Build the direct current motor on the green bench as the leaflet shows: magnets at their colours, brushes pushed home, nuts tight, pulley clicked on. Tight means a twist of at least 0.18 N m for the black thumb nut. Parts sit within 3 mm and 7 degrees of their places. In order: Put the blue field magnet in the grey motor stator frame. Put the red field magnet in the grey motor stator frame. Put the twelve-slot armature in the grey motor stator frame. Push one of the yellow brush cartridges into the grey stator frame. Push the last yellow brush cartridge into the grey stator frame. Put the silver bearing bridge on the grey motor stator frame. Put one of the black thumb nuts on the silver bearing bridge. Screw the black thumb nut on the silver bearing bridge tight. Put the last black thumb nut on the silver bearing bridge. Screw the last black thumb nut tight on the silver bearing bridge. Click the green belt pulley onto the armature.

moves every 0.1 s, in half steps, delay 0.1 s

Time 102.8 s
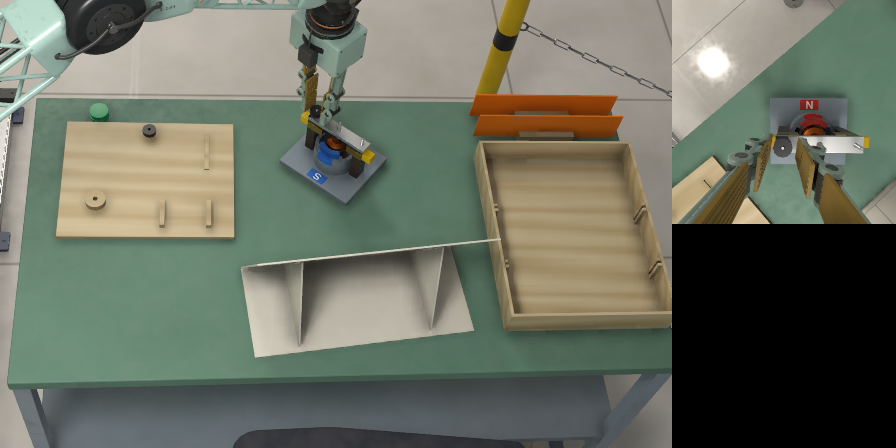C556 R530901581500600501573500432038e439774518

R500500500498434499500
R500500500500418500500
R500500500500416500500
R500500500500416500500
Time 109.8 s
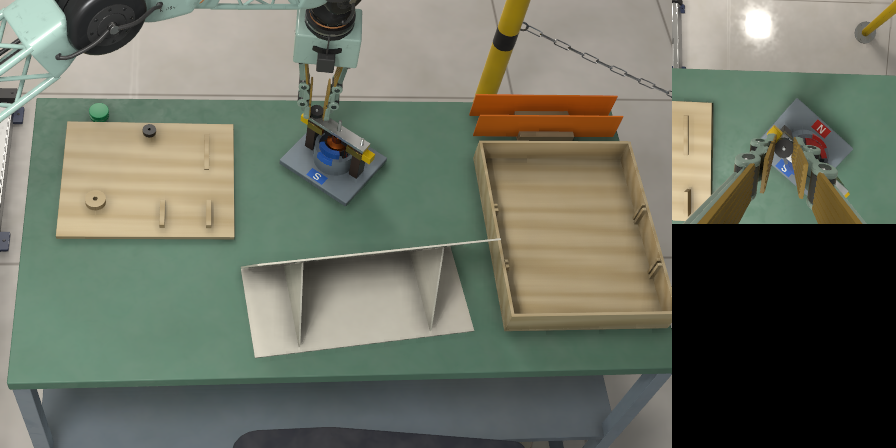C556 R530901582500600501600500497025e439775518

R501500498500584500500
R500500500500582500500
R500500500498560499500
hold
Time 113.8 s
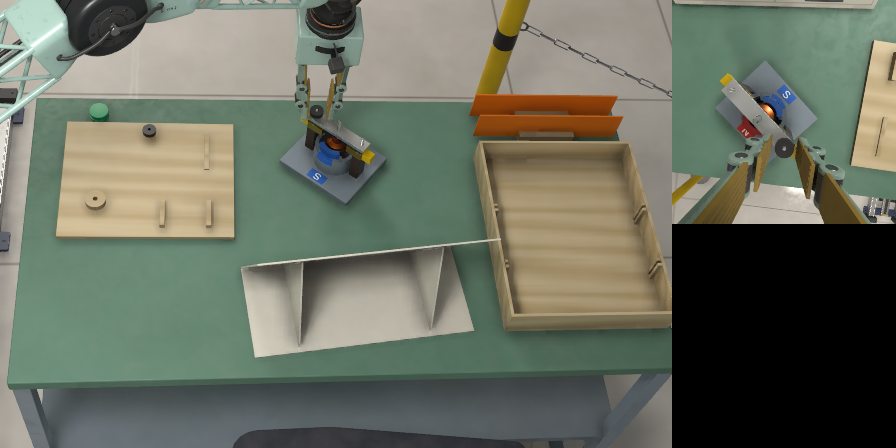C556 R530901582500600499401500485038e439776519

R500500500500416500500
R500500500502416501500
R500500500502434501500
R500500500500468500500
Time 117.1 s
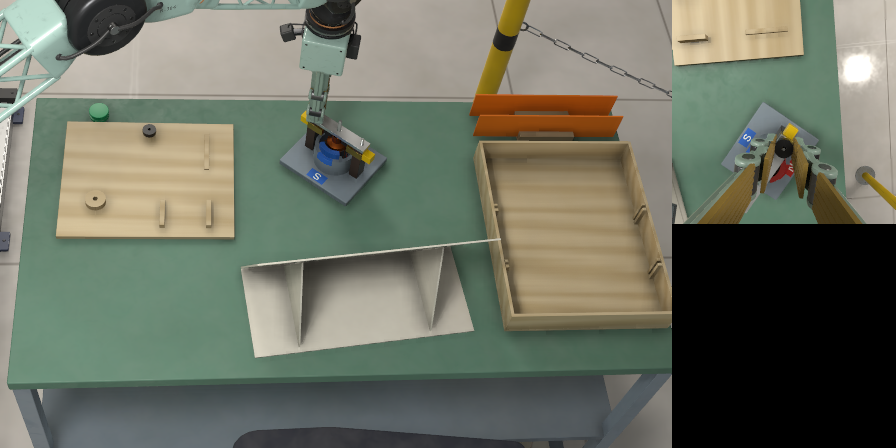C556 R529901582500600500523500597025e439775518

R503500499500586500500
R502500501500586500500
R501500498500584500500
R501500498500580500500
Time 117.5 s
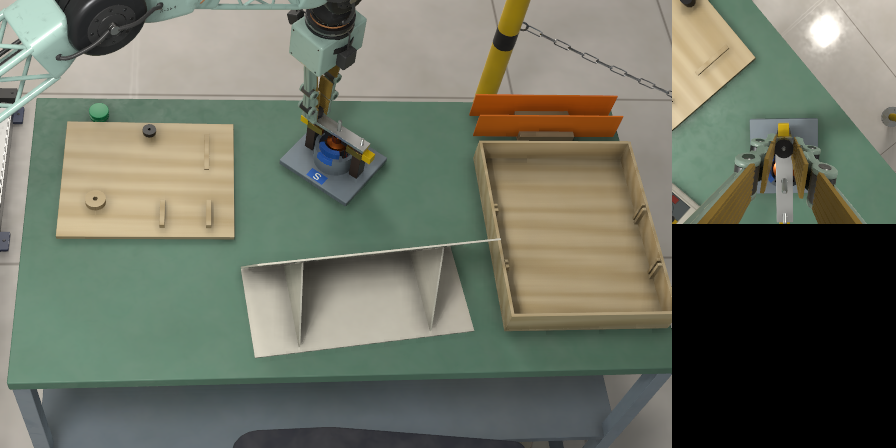C556 R529901582500600500575500566025e439775518

R501500498500572500500
R501500498500564500500
R501500498500562500500
R501500498500560500500
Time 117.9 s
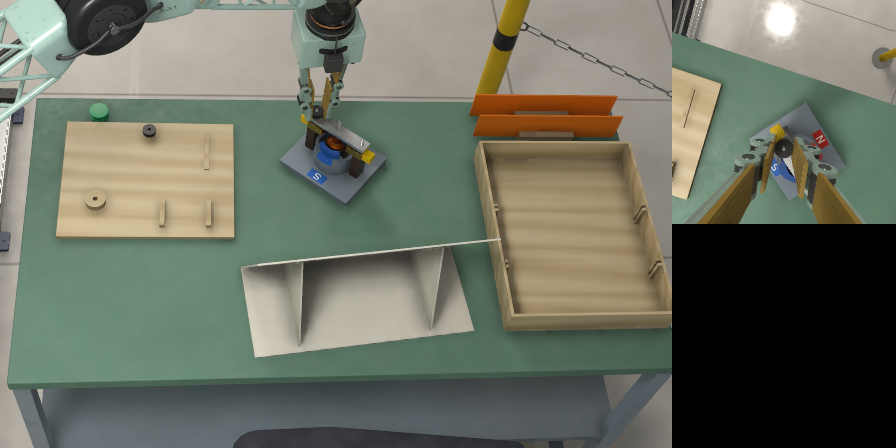C556 R529901582500600500598500519025e439775518

R501500498500560500500
R501500498500562500500
R501500498500562500500
R500500500500552500500
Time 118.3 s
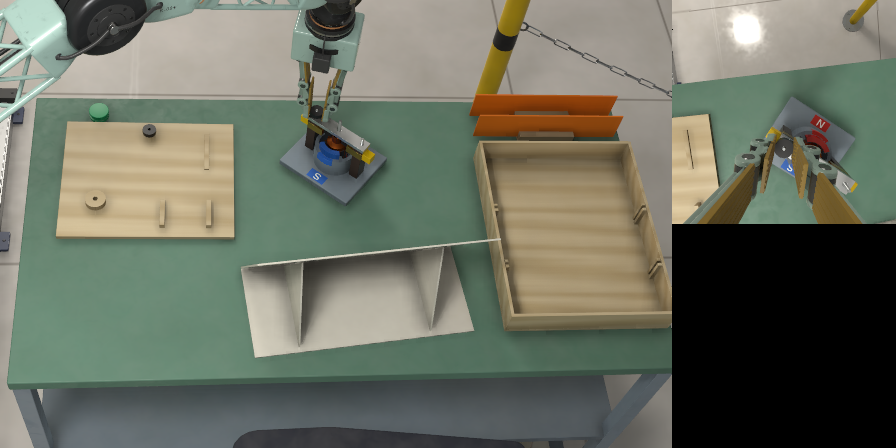C556 R530901582500600501597500477026e439775518

hold
R502500501498510499500
hold
hold
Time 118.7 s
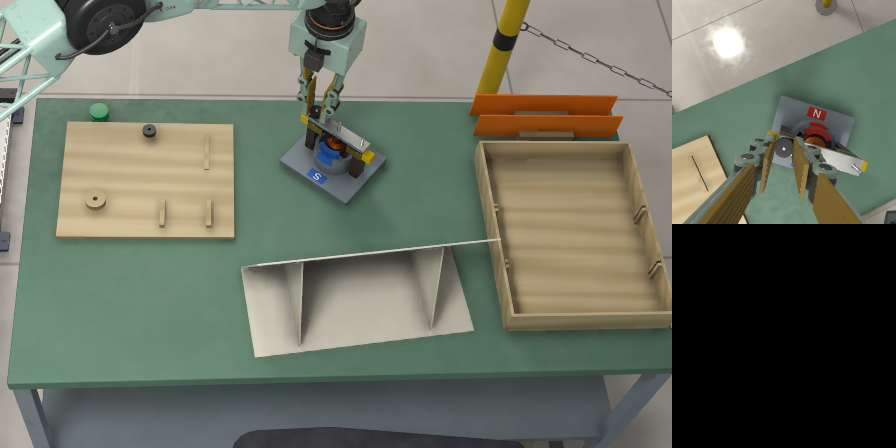C556 R529901582500600500590500456026e439775518

hold
R500500500501500498518
hold
hold
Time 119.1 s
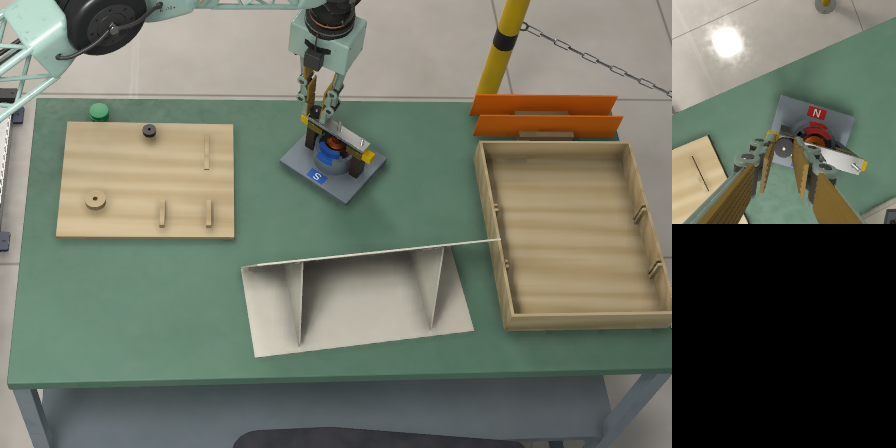C556 R529901582500600500589500455026e439775518

hold
hold
hold
R500490500
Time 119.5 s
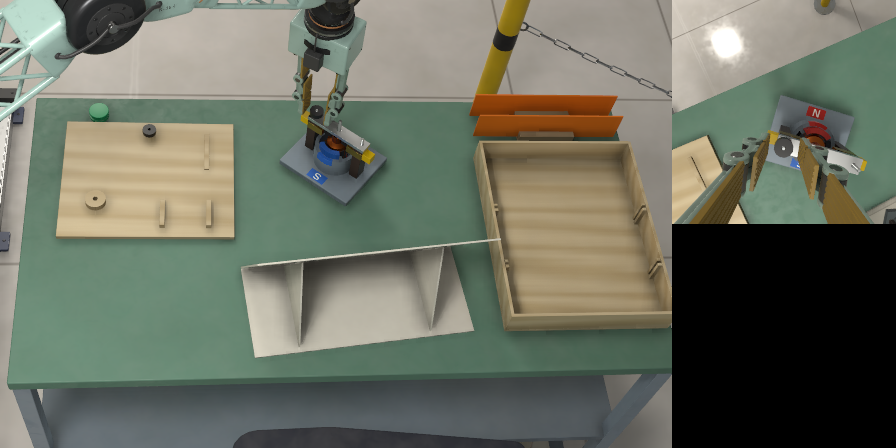C556 R530901581501600500589500455045e439774518

R500470500
R489454501499494502500
R468450500499480502500
R439462501499458502500
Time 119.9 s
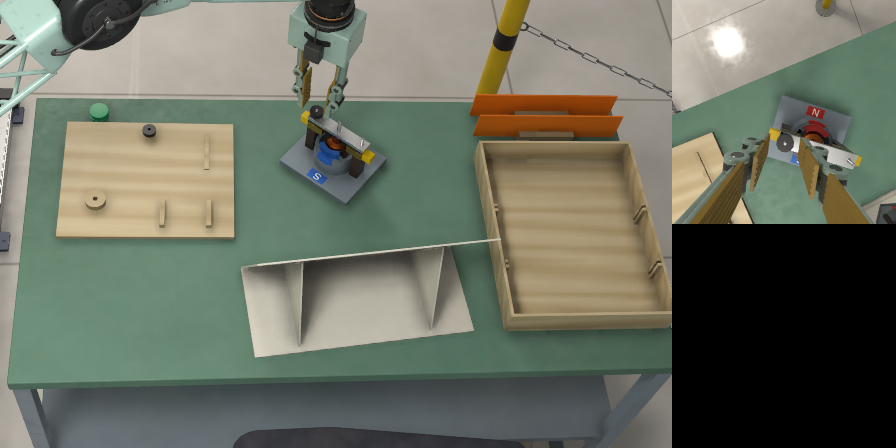C556 R529896581500600500590500456045e438772518

R410480500499436504500
R396498502499420504500
R396508502499414504500
R403508500499414504500
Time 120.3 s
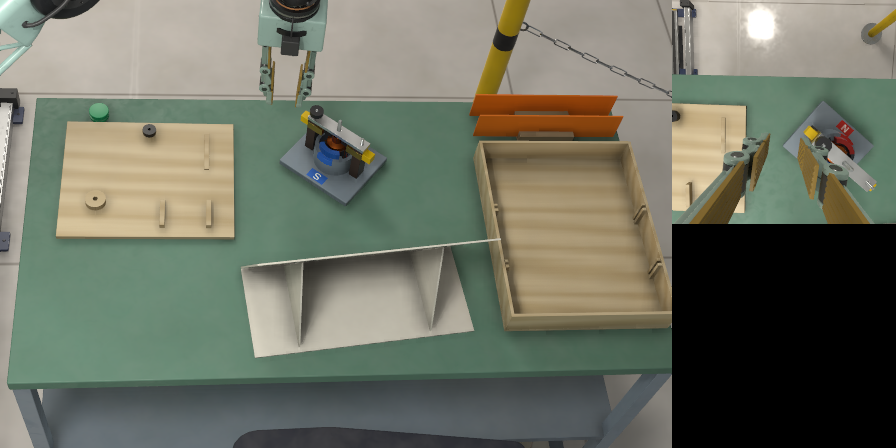C556 R513892582500600500600500496045e428757517

R409512502499414504500
R411514500499414504500
R411512500499412502500
R414514499501414503500
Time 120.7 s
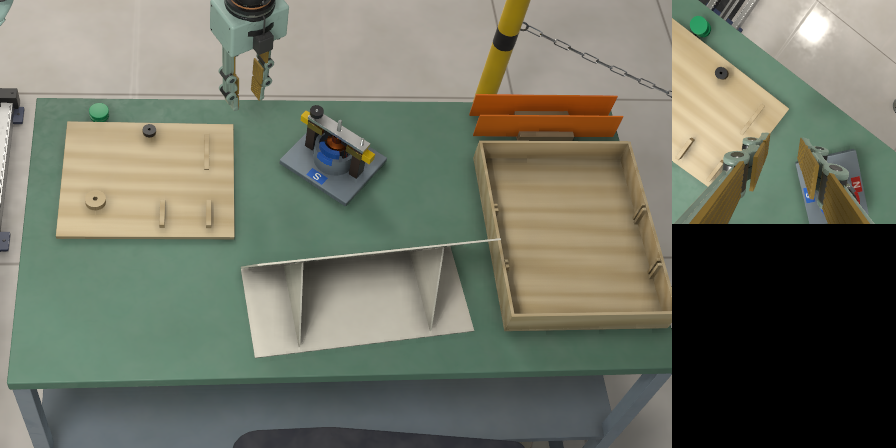C556 R491895582500600499579500562045e418746518

R416516500501414503500
R416516500499414502500
R413518501500414500500
R409520502500414500500
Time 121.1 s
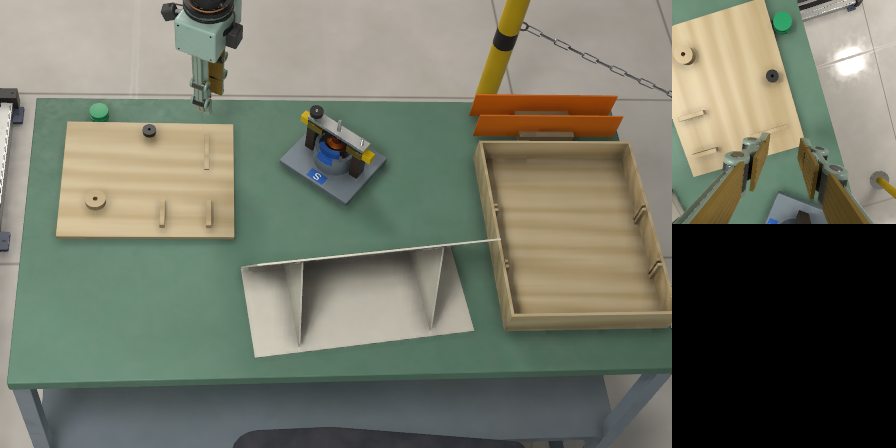C556 R474898582501600500528499596045e409738519

R408524499499414502500
R403528500497414501500
R403534500497418503500
R415540502497434503500
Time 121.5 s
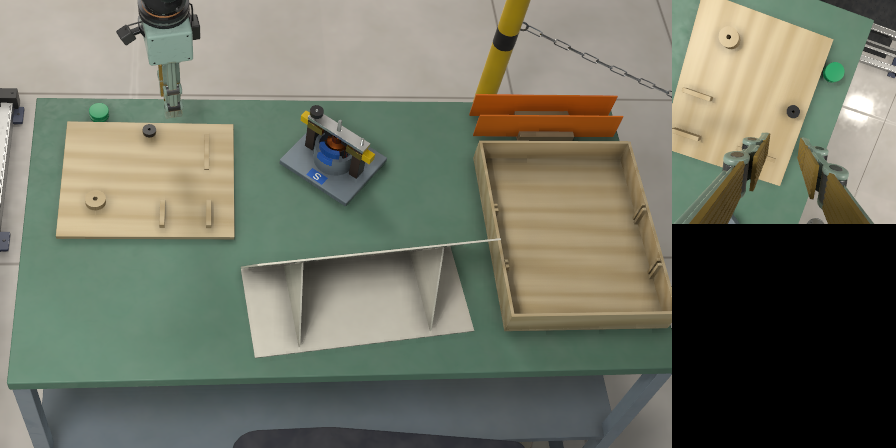C556 R455904582502600501467500594045e400733522

R449544500499460504500
R479538499499484504500
R496520499499496504500
hold
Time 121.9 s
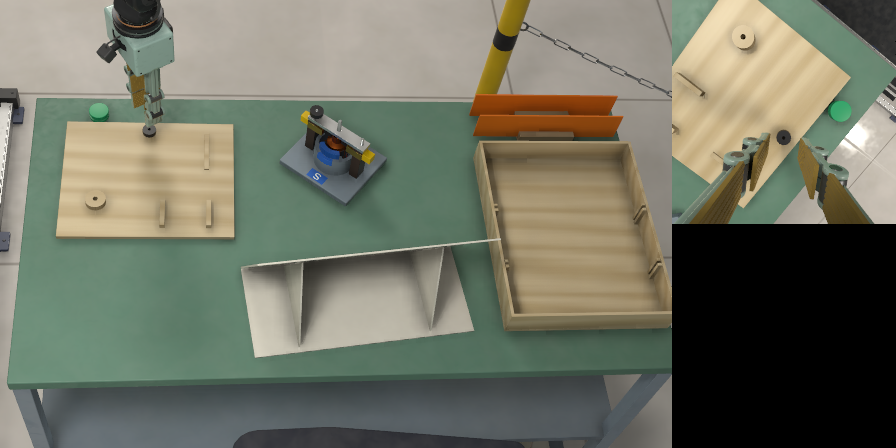C556 R445911583501600500444501583045e396734527

hold
hold
hold
hold
R500520500
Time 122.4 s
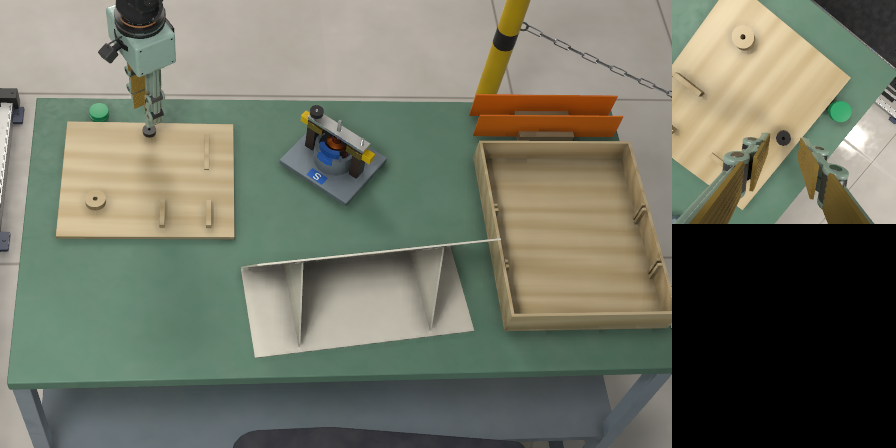C556 R445911583500600500444500583045e397735527

R500542500
R502562501
R501564498
R501552498
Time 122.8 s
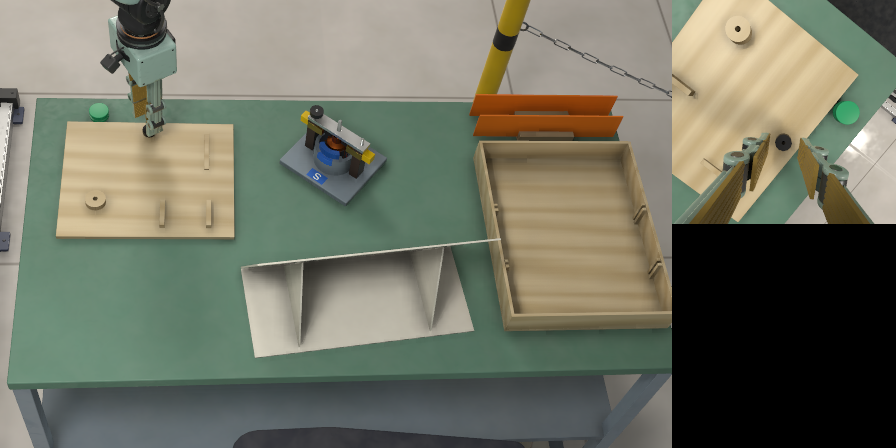C556 R445919583500600499444500583045e400739530

R500538500
R500516500
R500506500
hold
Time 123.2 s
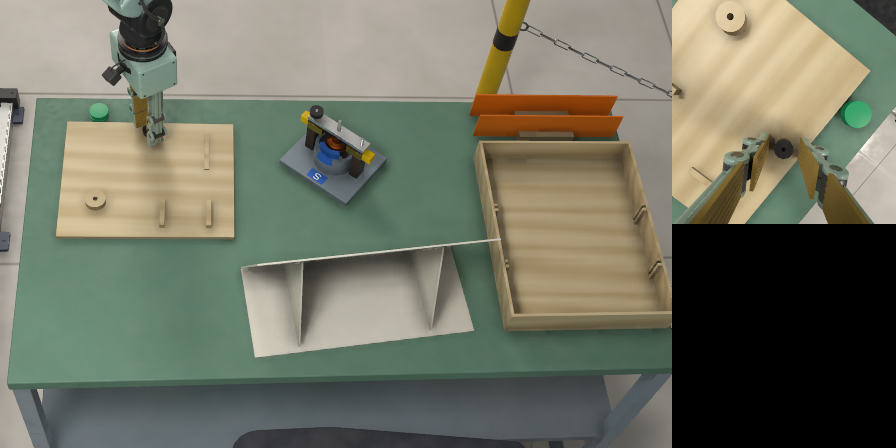C556 R445927583500600499444500583045e402745533

hold
hold
R500500500502500501470
hold
R500500500500500500500
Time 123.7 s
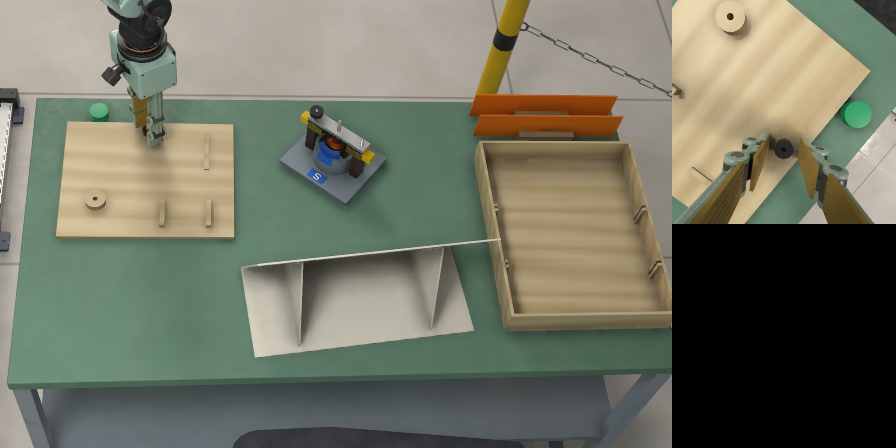C556 R445927583500600500444500583045e402744532

hold
hold
hold
R500498500
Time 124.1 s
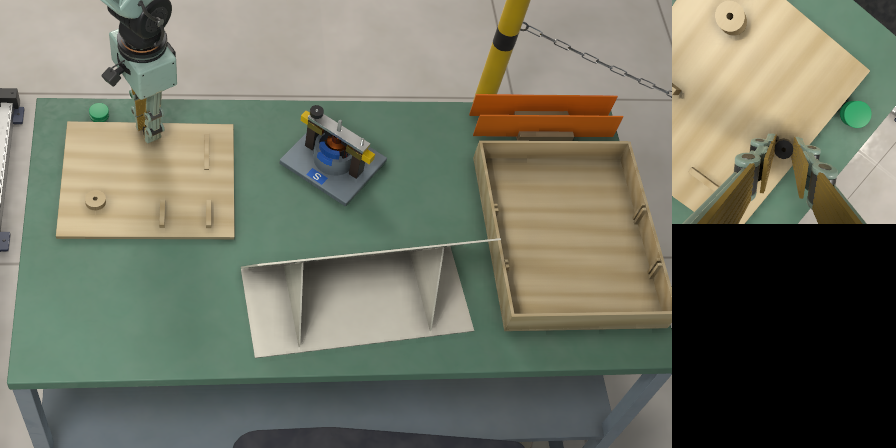C556 R445927583500600500444500583026e402744532

R500480500
R500460500
R500450500
R500456500
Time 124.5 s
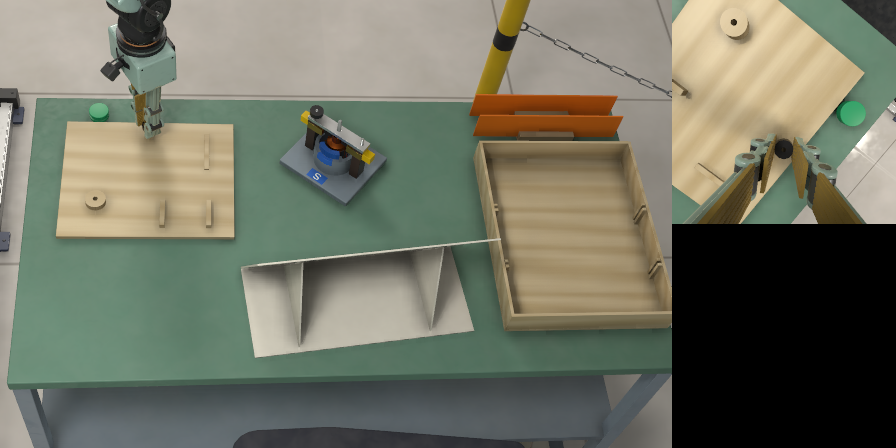C556 R445923582500600500444500583025e401742531

R500472500
hold
hold
hold
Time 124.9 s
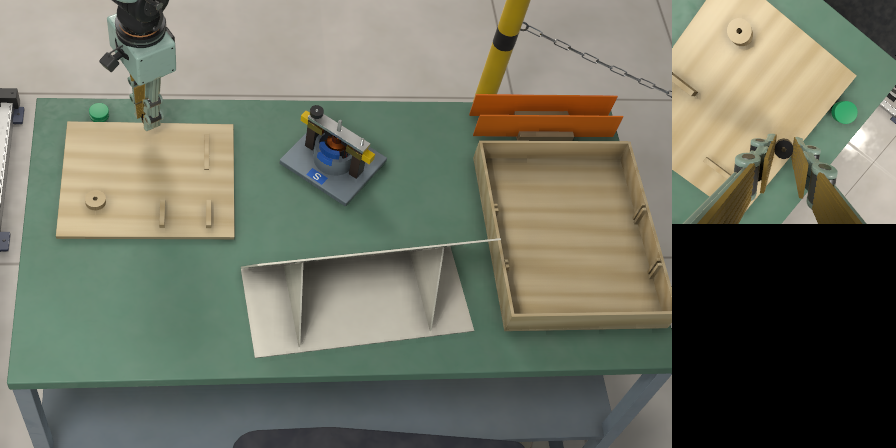C556 R445917582500600500444500583025e399738529

R518486497500490500500
R540472494501478498500
R571460490502460501500
R591460486500446500500
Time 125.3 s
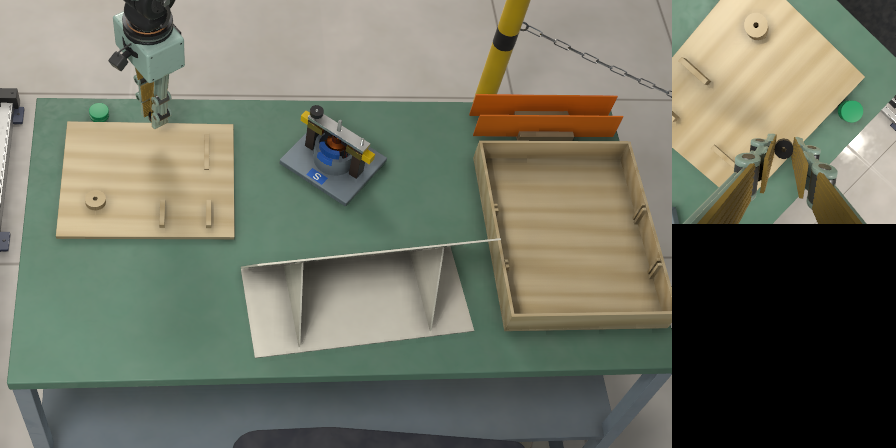C556 R449914582500600500438500578025e400737527

R602464485499436502500
R602468485497430501500
R597472486498426499500
R595474487498426499500
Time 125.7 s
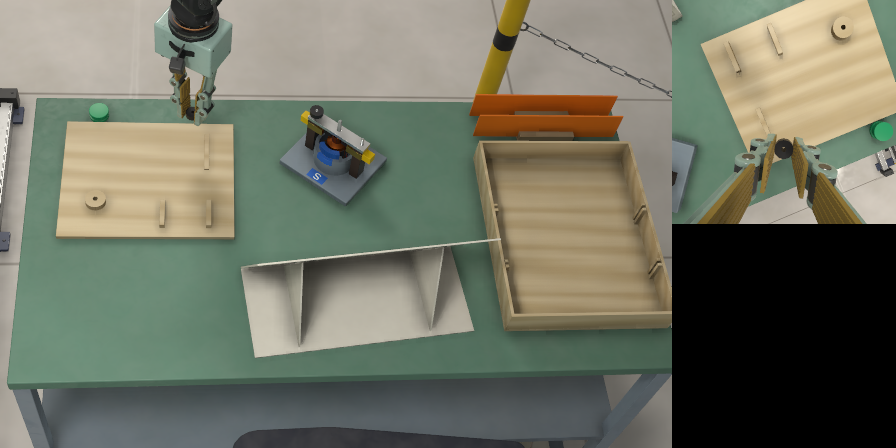C556 R471906579498600500408498539025e409739521

R589476485500426500500
R589478485500424500500
R587478486500424500500
R586480488499424502500
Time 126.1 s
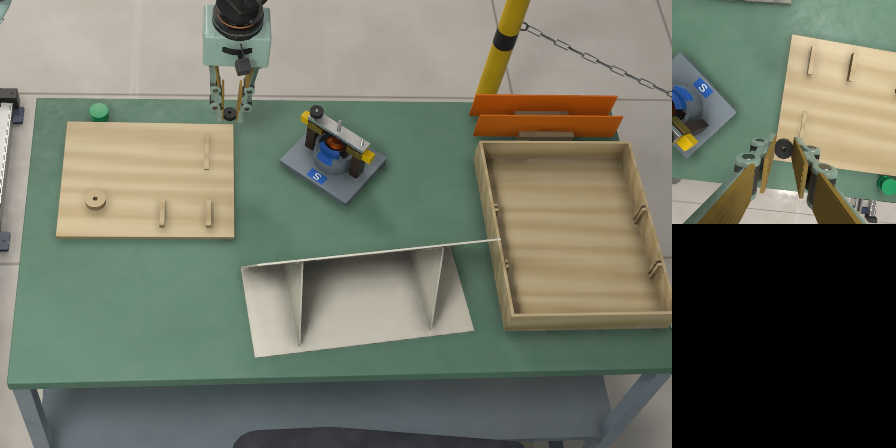C556 R489900575497600498401496485025e418744517

R586480488501424503500
R586482488501424503500
R586482488504424501500
R586484488504424501500
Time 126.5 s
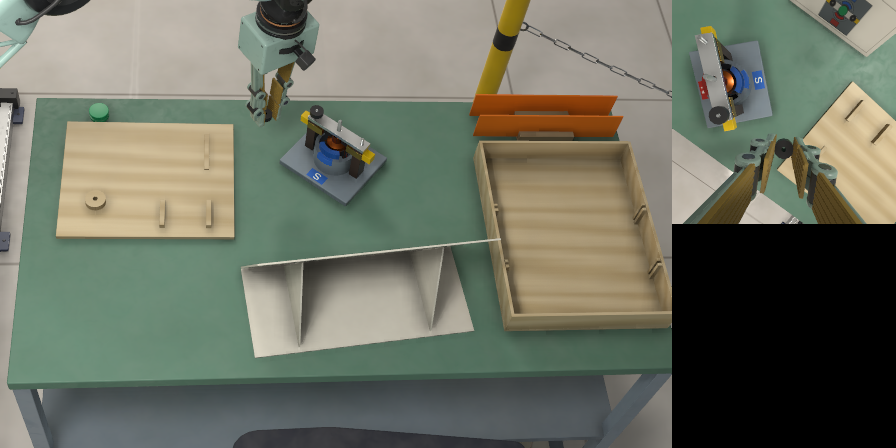C556 R507896573495600497423494436025e427753515

R591484486504422499500
R593484486504422499500
R599482486505424497500
R606484486507424498500
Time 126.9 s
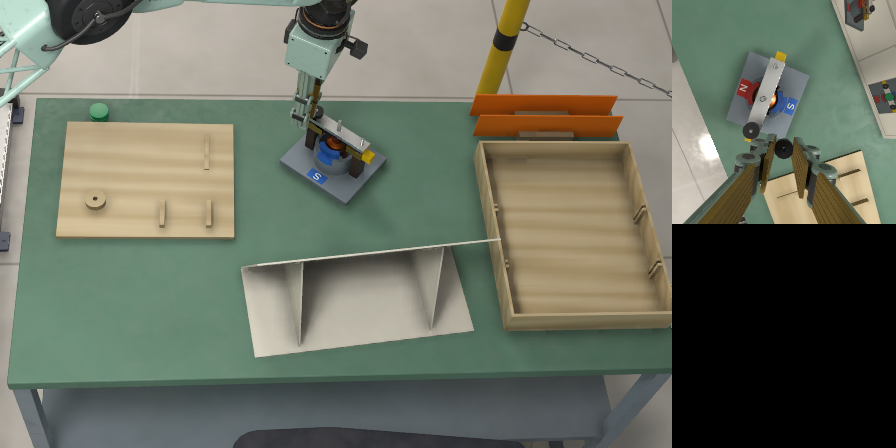C556 R525892570495600497469495405025e436763512

R611488484506426496500
R614494485507432492500
R599506488508444490500
R564526492504466493500
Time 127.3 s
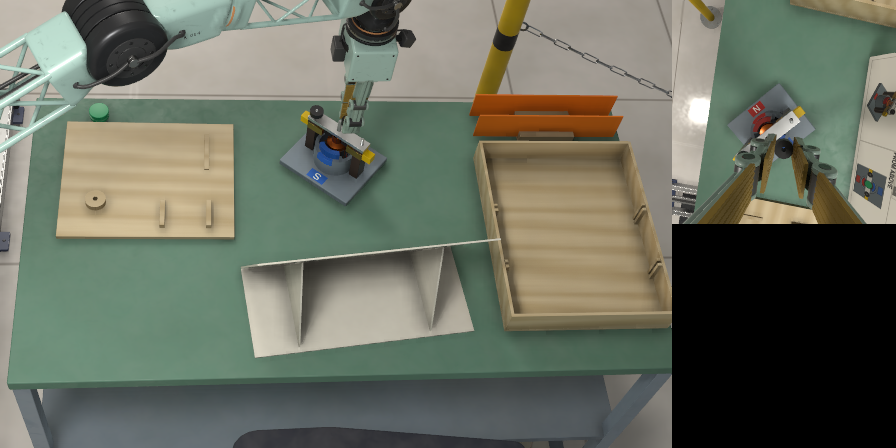C556 R545889567497600498514499401025e448781509

R528536499502486494500
R508524501
hold
R499498502
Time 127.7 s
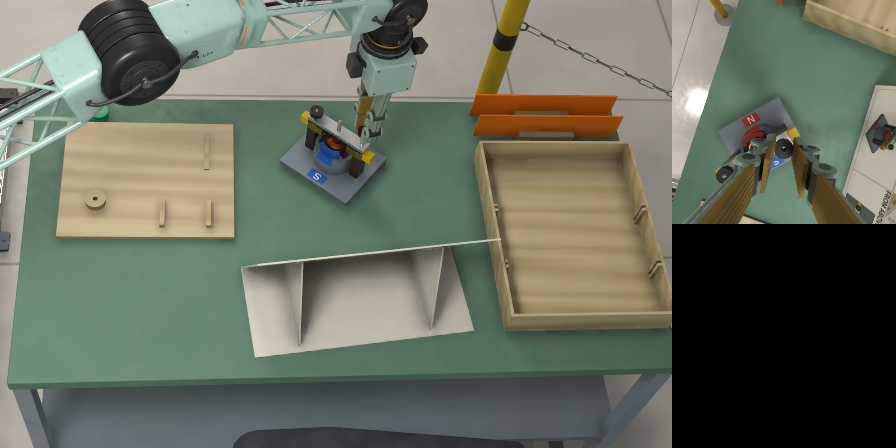C556 R553894565500600500530500405025e452790508

hold
hold
hold
R500510500
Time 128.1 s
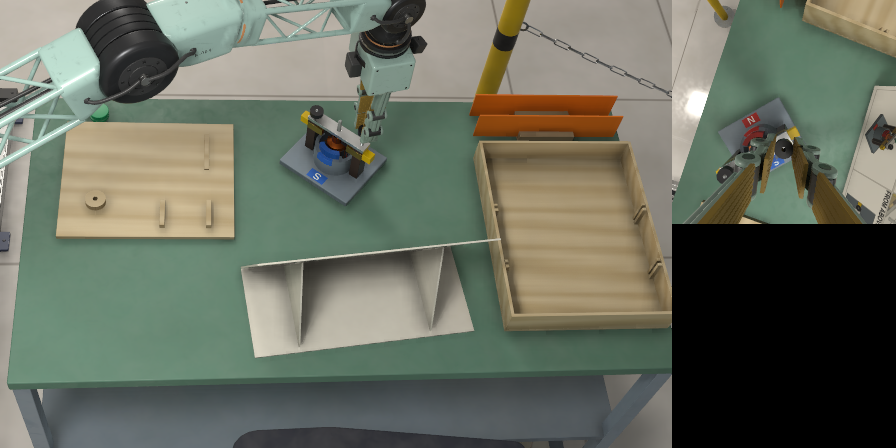C556 R553894566500600500529500404025e451789508

R500520500500498500500
R500524500
R500516500
R500506500
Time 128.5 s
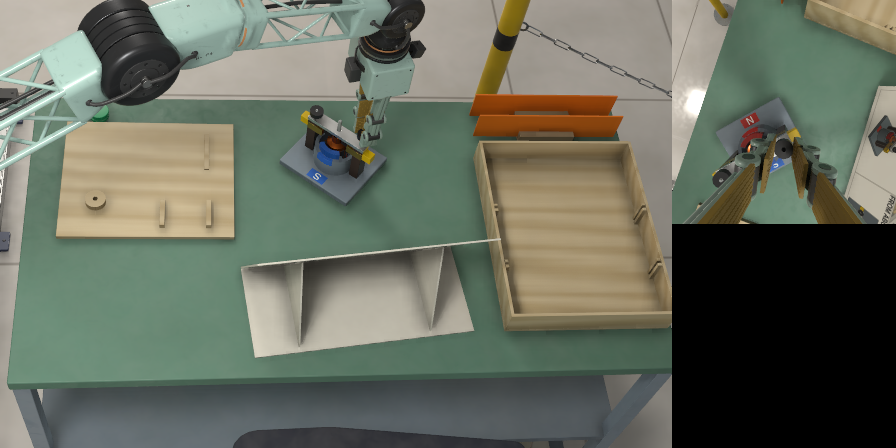C556 R553897566500600500530500405025e452790509

R500504500
hold
hold
R500506500
R500512500
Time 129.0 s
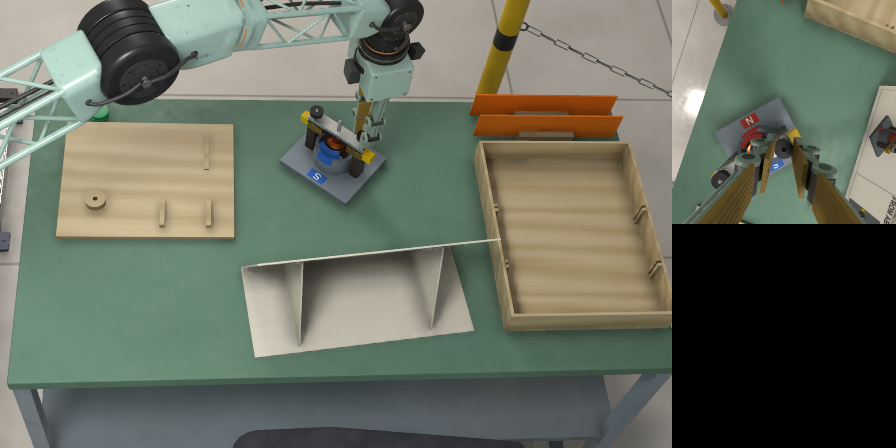C556 R553898565500600500530500405025e452790509

R500516500
R500512500500506500500
R500506500500534500500
R502504501500566500500
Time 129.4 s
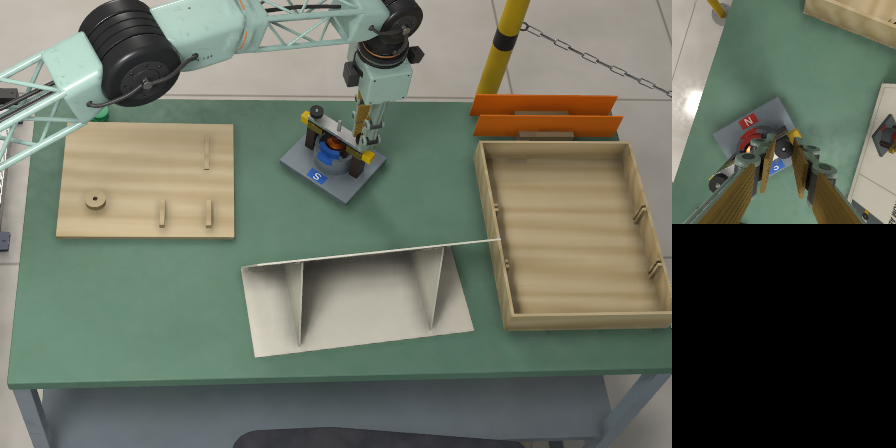C556 R553900565500600500529500404025e452791509

R502504501500584500500
R502504501500586500500
R502504501500586500500
R501504503500586500500
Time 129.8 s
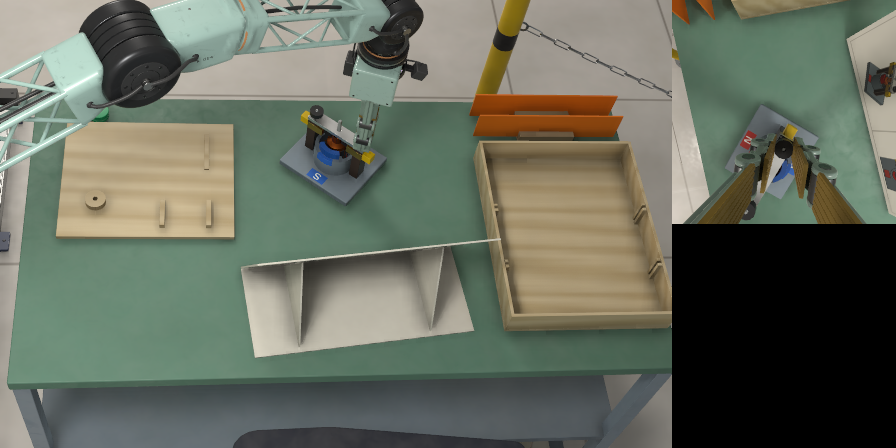C556 R553900565500600500470500405025e452791509

R501504503500586500500
R501504503500586500500
R501504503500586500500
R503504503500586500500
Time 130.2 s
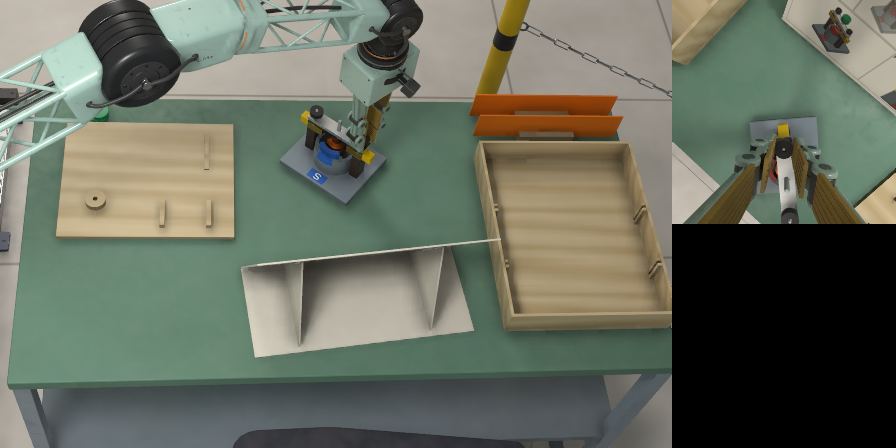C556 R553900565500600500426500433025e452791509

R503504503500586500500
R503504505500586500500
R503504505500586500500
R504504506500586500500
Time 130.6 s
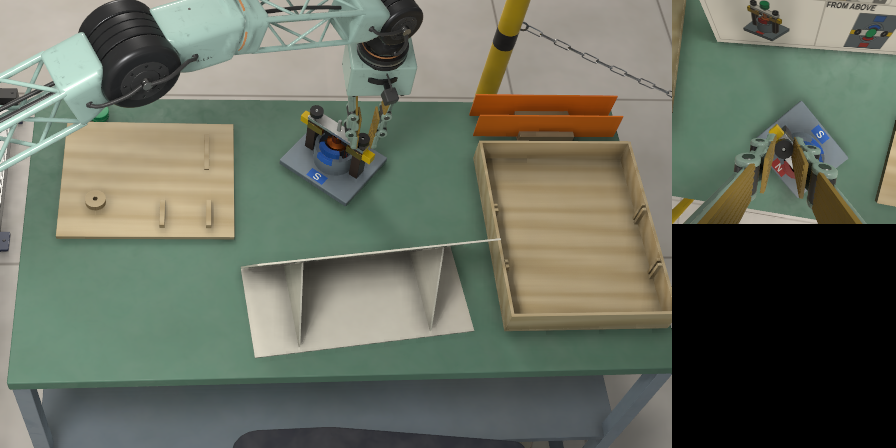C556 R552900565499600500400499496025e452791509

R505504504501586498500
R505504504501586498500
R505504504501586498500
R507504504501586498500
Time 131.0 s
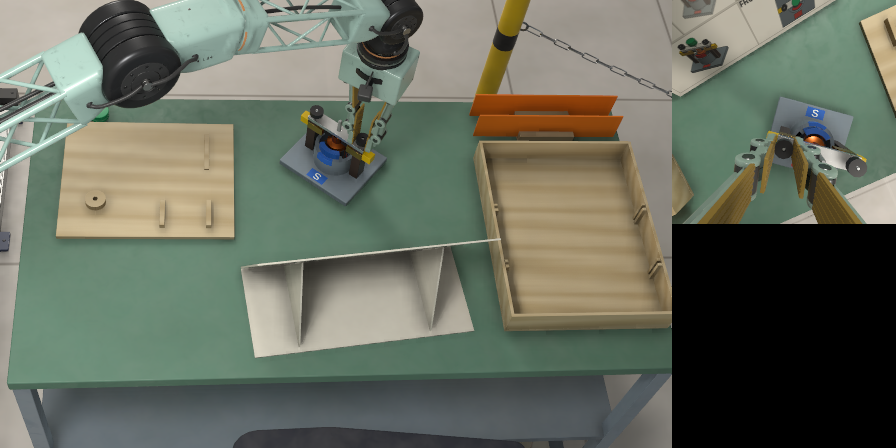C556 R552900565499600499416499554025e452792509

R507502504501586498500
R507502504501586498500
R507502504501586498500
R508502502501586496500
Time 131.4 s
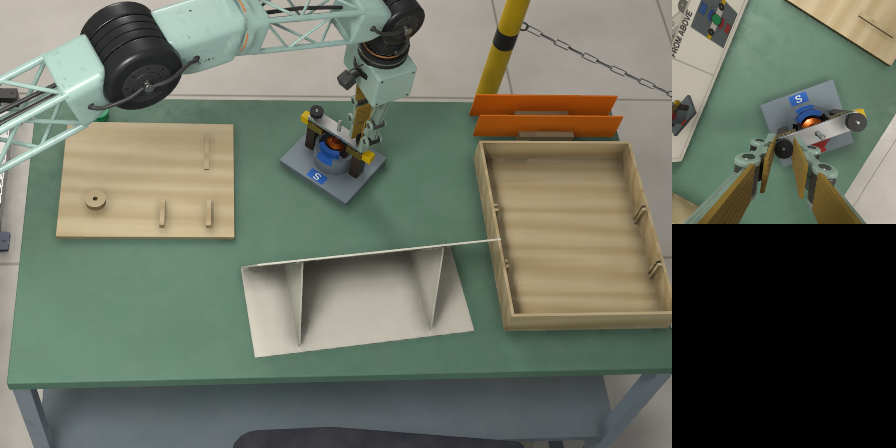C556 R552900565498600499462500592025e453793509

R508502502501586496500
R508502502499586496500
R508502503499586497500
R508502503501586498500
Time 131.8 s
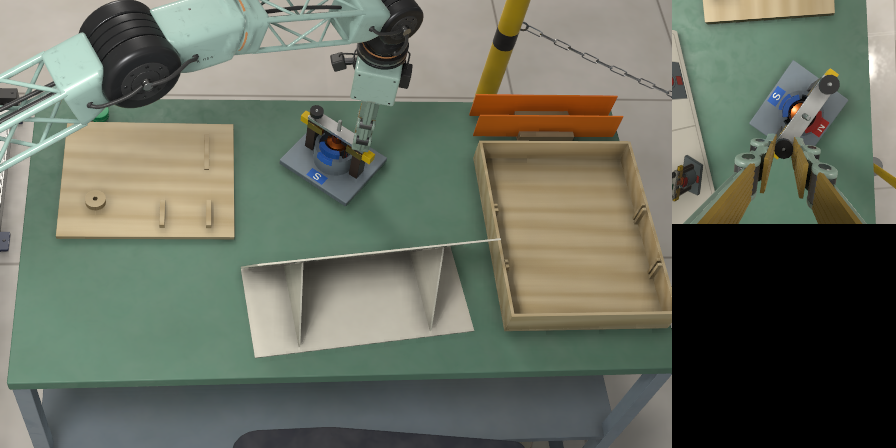C556 R552900565499600500522500598025e452792509

R508502501501586498500
R506502500501586498500
R506502500501584498500
R506502500499586497500
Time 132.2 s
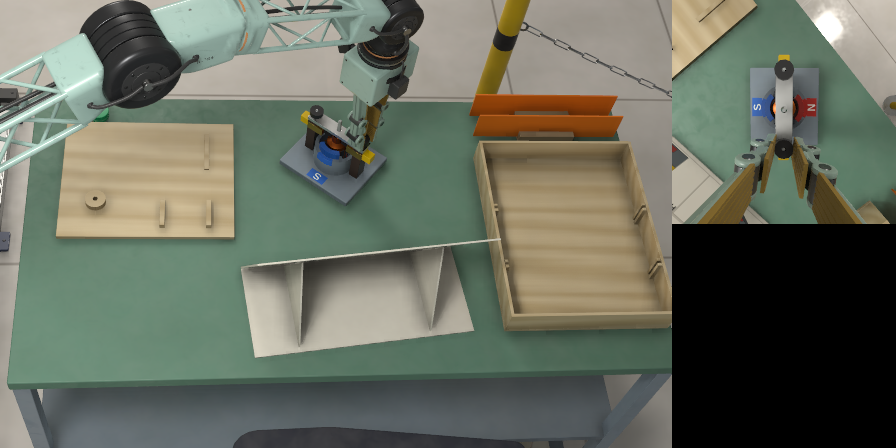C556 R552900566499600500574501567025e452792509

R506502500499586497500
R506502500499586497500
R505502497501586498500
R505502497501586498500
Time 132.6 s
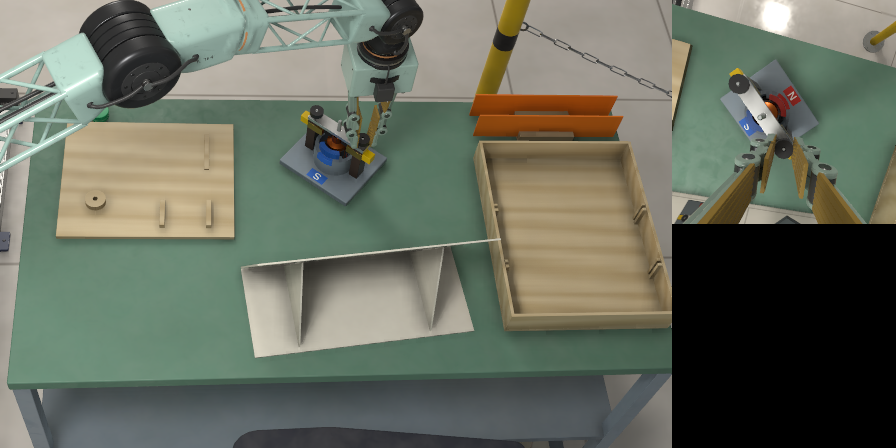C556 R552900566499600500598501521025e452792509

R505502497501586498500
R504502499498586499500
R504502499498586499500
R503502499499586497500
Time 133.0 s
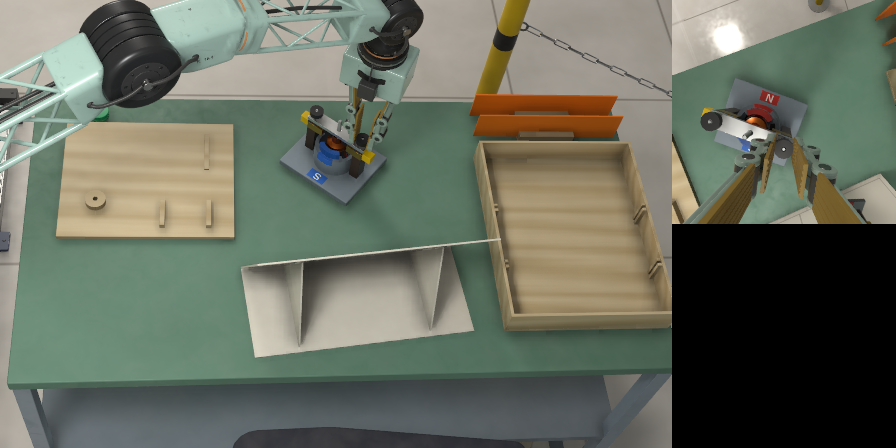C556 R552900566499600501592501461025e452791509

R503502499501564498500
R503502499501532498500
hold
hold
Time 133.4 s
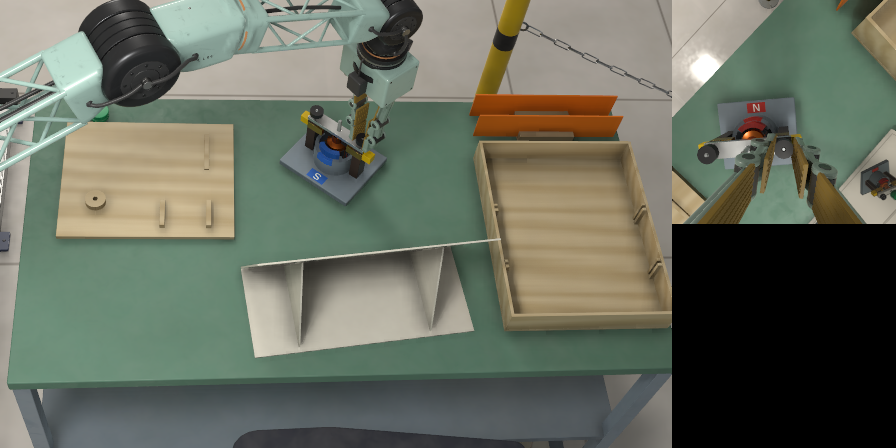C556 R553900566500600500566500425025e452791509

R503502499500500500515
R503502499500500500512
hold
hold
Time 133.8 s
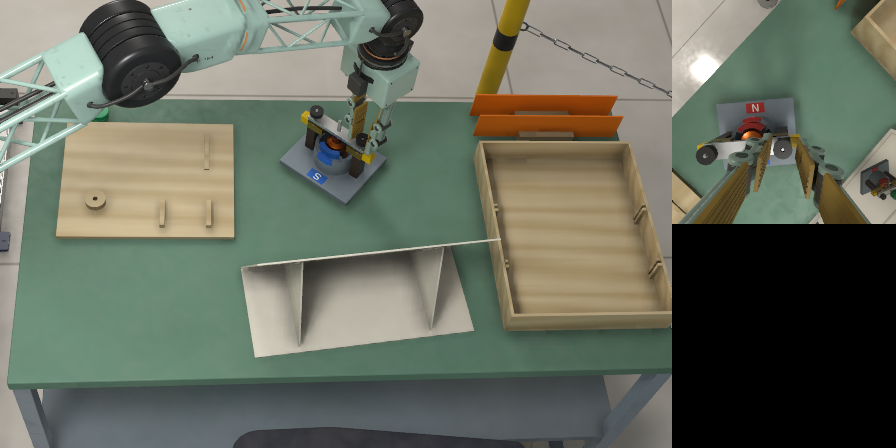C556 R553901565500600500566500425040e452791509

hold
R500500500498478499500
R500500500500446500500
R499500502500422500500
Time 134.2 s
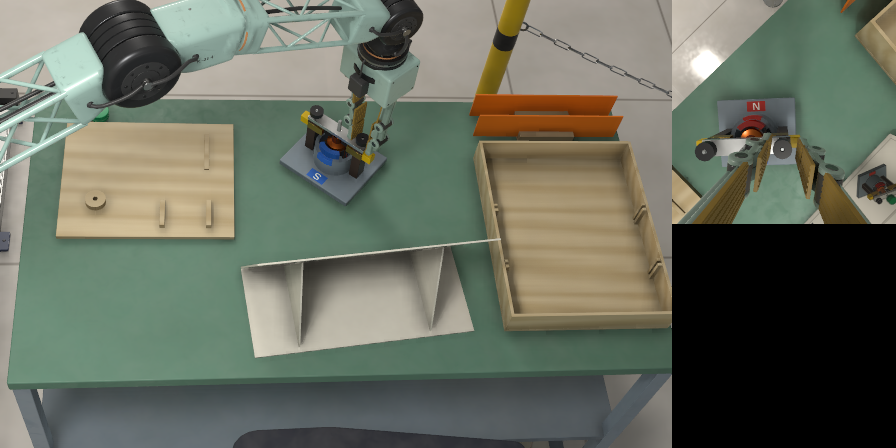C556 R553901565500600500573500432038e452791509

R500498500500416500500
R500500500500416500500
R500500500500414500500
R500500500500414500500
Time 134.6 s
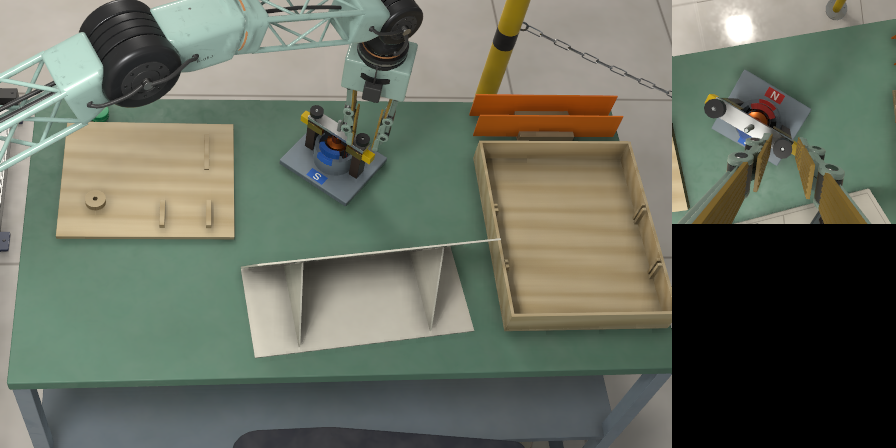C556 R553901565500600500599500485038e452791509

R500500500500416500500
R500500500500416500500
R500500500500416500500
R500500500500416500500
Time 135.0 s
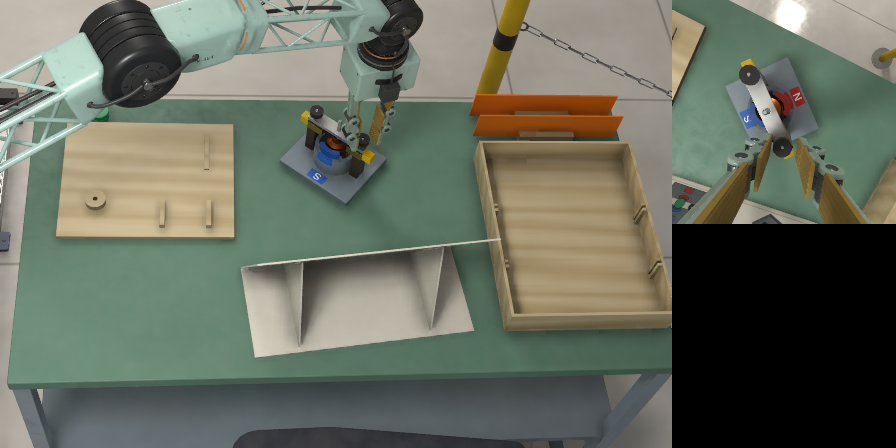C556 R553901565500600500592500538038e452791509

R500500500500416500500
R500500500500414500500
R498500499500414500500
R498500499500416500500
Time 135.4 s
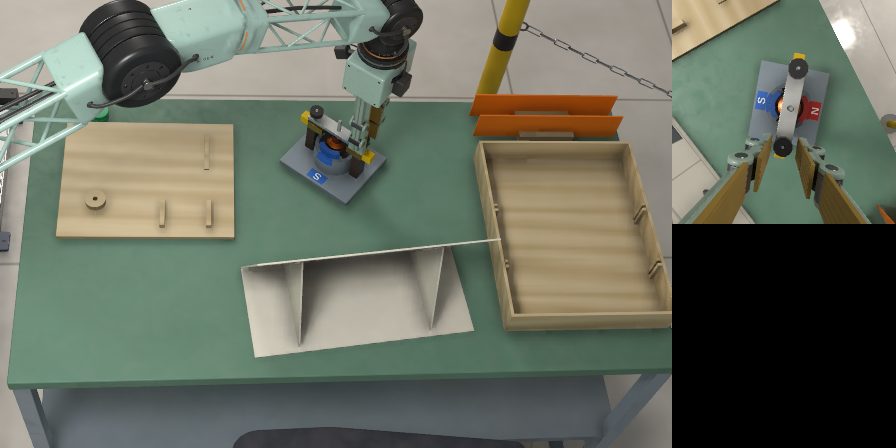C556 R553901565500600500554500584038e452791509

R500500500500416500500
R500500500500416500500
R500500500500416500500
R500500500500416500500
